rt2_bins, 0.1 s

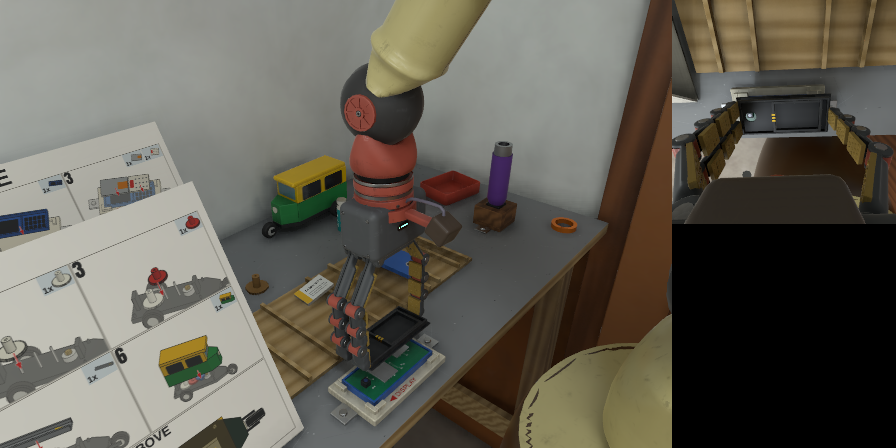R 329 130 63, -6 1 -100, 18 -98 -2, 107. Camera -45 452 492, 72 -49 -49, -58 -82 -3

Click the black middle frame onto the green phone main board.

0 127 128 124 128 128 128 63
